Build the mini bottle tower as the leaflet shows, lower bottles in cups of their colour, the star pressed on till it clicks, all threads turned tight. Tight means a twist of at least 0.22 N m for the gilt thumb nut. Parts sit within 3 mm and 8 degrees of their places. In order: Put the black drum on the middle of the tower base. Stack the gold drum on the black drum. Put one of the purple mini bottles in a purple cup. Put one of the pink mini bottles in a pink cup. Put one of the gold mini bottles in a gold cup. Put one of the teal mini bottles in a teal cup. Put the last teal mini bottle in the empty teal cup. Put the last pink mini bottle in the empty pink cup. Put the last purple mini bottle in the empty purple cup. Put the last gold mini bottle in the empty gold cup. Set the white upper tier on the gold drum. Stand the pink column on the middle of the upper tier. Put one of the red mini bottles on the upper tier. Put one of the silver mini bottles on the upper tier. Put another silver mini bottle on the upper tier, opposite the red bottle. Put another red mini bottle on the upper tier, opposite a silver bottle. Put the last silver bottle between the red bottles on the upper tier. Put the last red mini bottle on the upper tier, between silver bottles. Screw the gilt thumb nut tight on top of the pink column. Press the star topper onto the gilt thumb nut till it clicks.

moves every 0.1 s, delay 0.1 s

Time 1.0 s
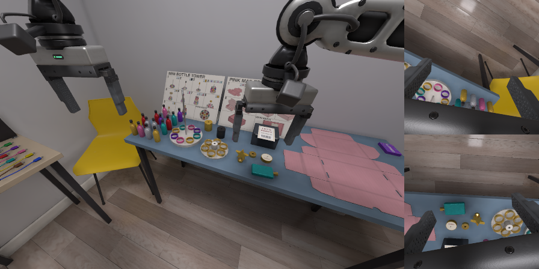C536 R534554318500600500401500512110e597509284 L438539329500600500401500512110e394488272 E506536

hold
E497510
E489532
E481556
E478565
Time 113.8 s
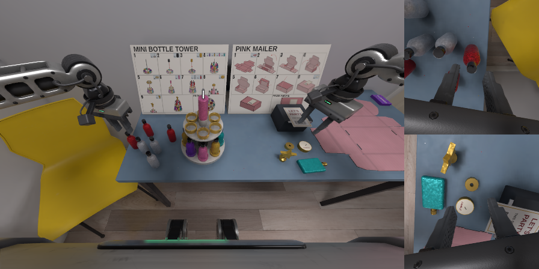C552 R591594329499600500456500590046e621522266 L429599333500600500403500524035e380535281 E500553

R499500500
hold
hold
hold
L500504500
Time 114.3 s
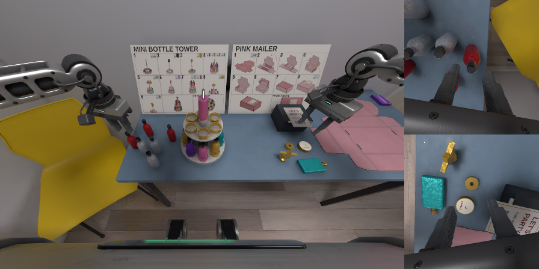C552 R591594329500600500456500590046e621522266 L429599333500600500403500524035e380535281 E500553

L500509500
L500514500
L500515500
L500512500
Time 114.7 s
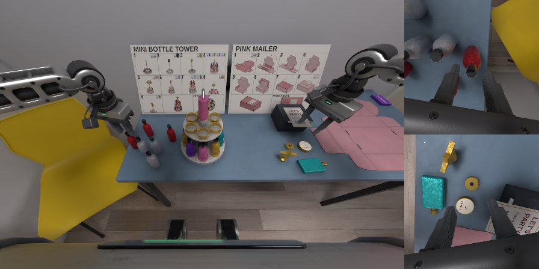C552 R591594329500600500456500590046e621522266 L429604333500600500403500524035e380537282 E500553

L500507500
L500503500
hold
L500500500499500500476
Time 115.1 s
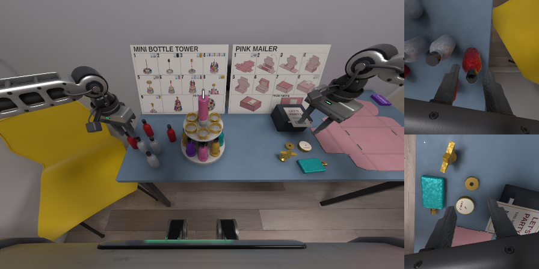C552 R591594329500600500456500590046e621522266 L429606333500600500403500524035e380538282 E500553

hold
L500500500500500500500
L500500500501500500494
L500499500
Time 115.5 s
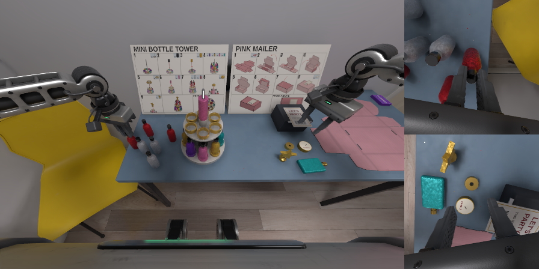C552 R591594329500600500456500590046e621522266 L429606333500600500403500524015e380538282 E500553

L500494500500500500500
L500485500500500500504
L500472500500501500500
L500460500500502500500
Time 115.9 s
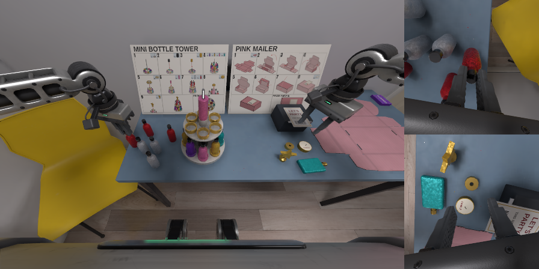C552 R591594329500600500456500590046e621522266 L429600333500600500403500524015e380536281 E500553

L500451500500502500500
Re500500500 L501447500500502500500e500480500
L505447500499502500500
L511450499499502500500
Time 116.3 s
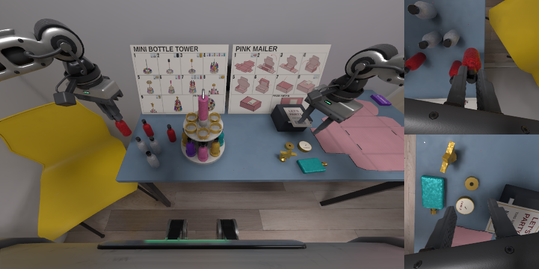C552 R591594329500600500456500590046e621522266 L429581333500600500404500527015e380530281 E500553

L523458497500503500500
L536467495500503500500
L546480494500503500500
L551492493500503500500e525489526
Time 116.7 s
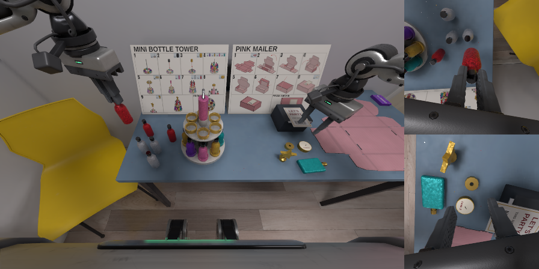C552 R591594329500600500456500590046e621522266 L444564331500600500405500532015e387523289 E500553

L552498493500503500500
L553499492500503499500
L553500492500502499500
L553500492500502500500
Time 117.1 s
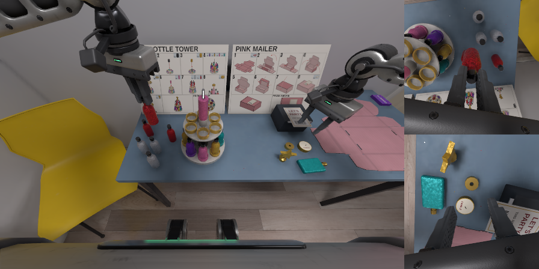C552 R591594329500600500456500590046e621522266 L466563327500600500406500535015e400520300 E500553

L553500493500503500500
L553500493e543493520
L550500493500502499500e542493516
L546500493500502499500e541495513
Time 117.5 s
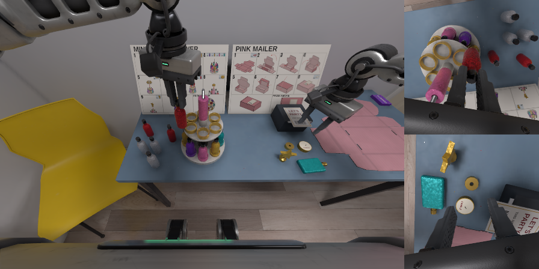C552 R591594329500600500456500590046e621522266 L489563324499600500408500539015e419517309 E500553

L536502495500502499500e532499509
L523505497e521500505
L510508498
L503509499
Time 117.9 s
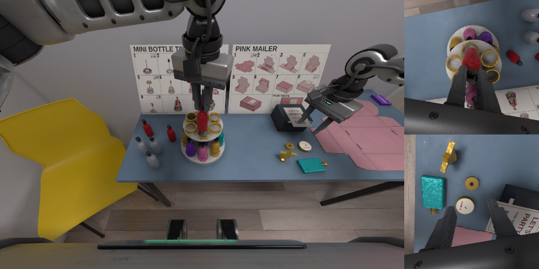C552 R591594329500600500456500590046e621522266 L500565322500600500408500540015e428517311 E500553

L500507500500501500500
hold
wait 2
L500501500
L500504500500500501500
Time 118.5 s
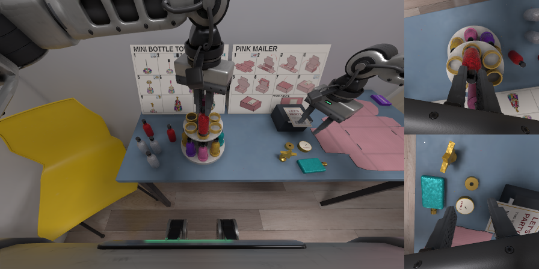C552 R591594329500600500456500590046e621522266 L500567322500600500409500541015e429518312 E500553

L500506500
L500507500
L500508500
L500508500
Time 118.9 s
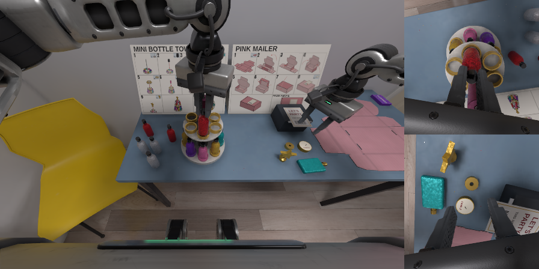C552 R591594329500600500456500590046e621522266 L500570322499600499409499541015e429519312 E500553

L500506500
L500504500500500500517
hold
hold
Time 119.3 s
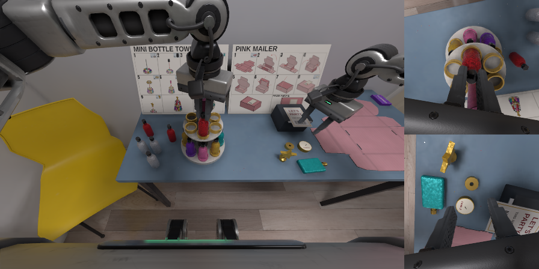C552 R591594329500600500456500590046e621522266 L500572322499600500409499541031e429520312 E500553

hold
L500499499
L500493500
L500487499
L499488493500501499500
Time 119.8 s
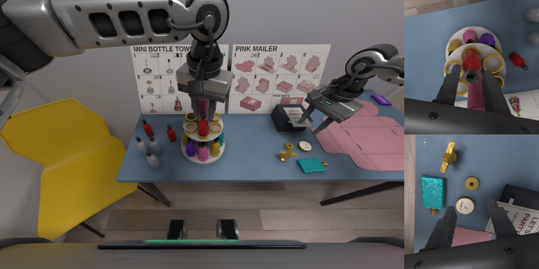C552 R591594329500600500456500590046e621522266 L500570322499600499409499541032e429519312 E500553

L497495486500502500500
L492505477500502500500
L487514472500502500503
L476521483500503500500
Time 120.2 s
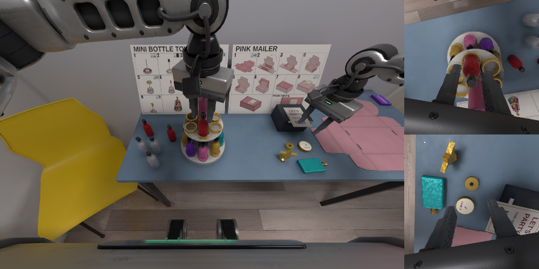C552 R591594329500600500456500590046e621522266 L498569316500600500410500543032e426519311 E500553

L465523499499504500500
L456524511499504500500
L453524517500504500500
L452524519500504500500
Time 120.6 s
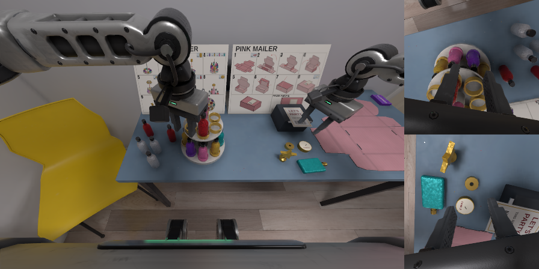C552 R591594329500600500456500590046e621522266 L482580315500600499412500548035e408526306 E500553

L453525519500504500500e464511478
L453525519500504500500
L455523518501504500500
L464521514501503500500
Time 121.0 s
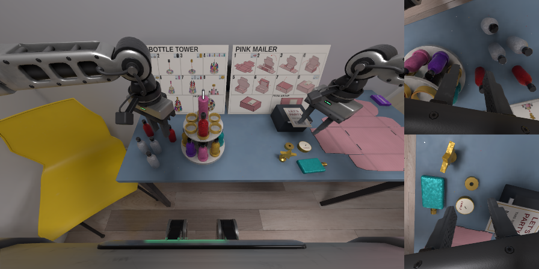C552 R591594329500600500456500590046e621522266 L462591324500600499415501553035e393532296 E500553

L476518510500502501500
L488516505500501501500
L496513501
L500507500
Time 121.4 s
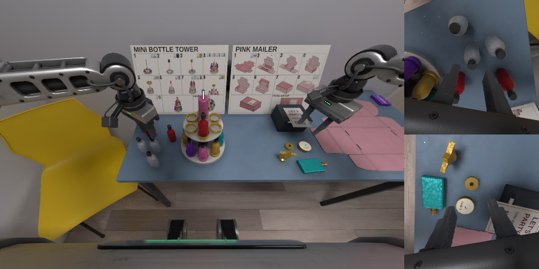C552 R591594329500600500456500590046e621522266 L453599327500600500417500556035e390535293 E500553

L501502500
hold
hold
L500500500
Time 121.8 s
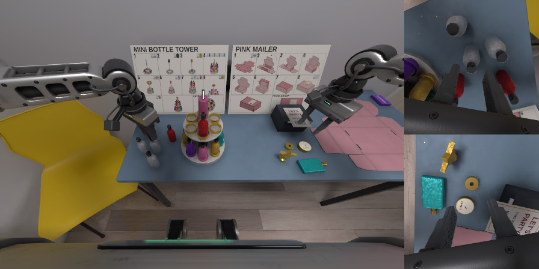C552 R591594329500600500456500590046e621522266 L453600327500600500417500556035e390535293 E500553

hold
L500501500
L500505500
L500509500
L500513500
L500515501
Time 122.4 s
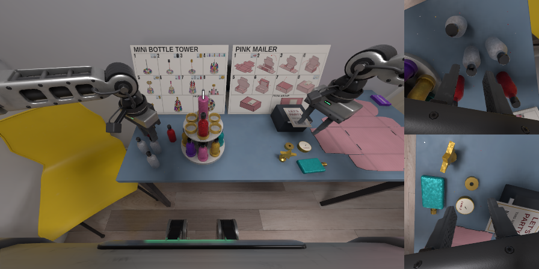C552 R591594329500600500456500590046e621522266 L453602327500600500417500556035e390536293 E500553

L500512500
L500507500
hold
hold
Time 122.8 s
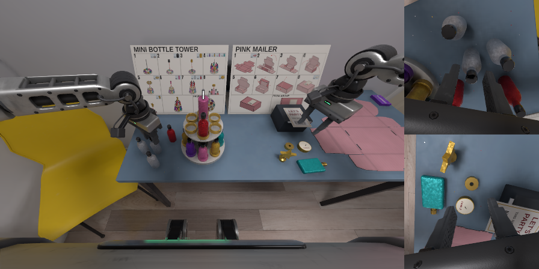C552 R591594329500600500456500590046e621522266 L453607327500600500417500556035e391538294 E500553

L500500500500500500476
hold
hold
L500500500500500500494
